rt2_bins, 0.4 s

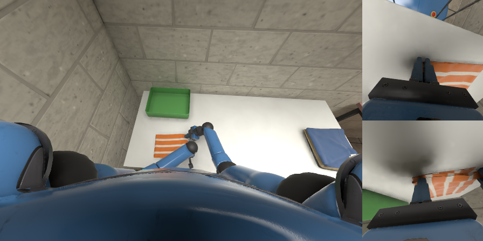R 447 -7 21, 0 57 -82, -100 0 0, 0. L 296 3 15, -2 17 -98, -9 98 17, 9. Base. Head 5 62. Camera 93 5 944, 47 4 -88, 9 -100 0

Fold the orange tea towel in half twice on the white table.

0 128 128 128 128 128 128 254 128 130 128 131 128 128 232 128 128 128 128 128
